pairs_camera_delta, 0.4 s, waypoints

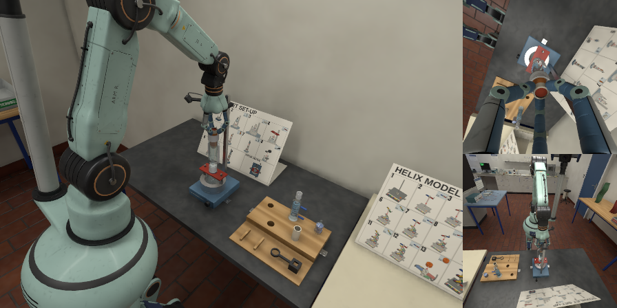R -64 -89 1014, -4 78 63, 63 -47 62, 20, tips 0 -17 146, 17 9 146, -15 9 146. Base. Camera 1551, 5 -81 -58

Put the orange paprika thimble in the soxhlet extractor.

position x=+18 y=-6 z=-15 rotation rx=+4.0 ry=+0.3 rz=-5.0 grip=+18 thumb thumb_x=+0 thumb_y=-12 thumb_z=+0 index index_x=+10 index_y=+6 index_z=+0 middle middle_x=-10 middle_y=+6 middle_z=+0 | base forward=+0 left=+0 turn_left=+0.0
